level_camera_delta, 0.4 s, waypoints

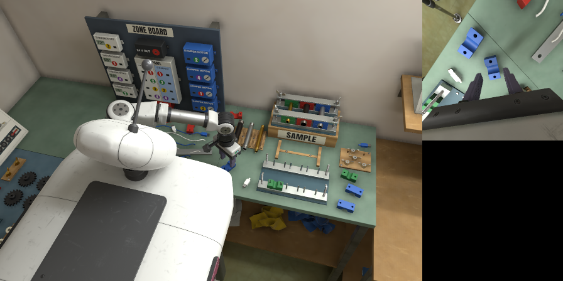R -22 1125 835, 0 100 0, -66 0 76, 46. Base. Camera 2034, -6 76 64, 100 8 0

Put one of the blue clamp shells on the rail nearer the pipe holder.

R501541500500499500500
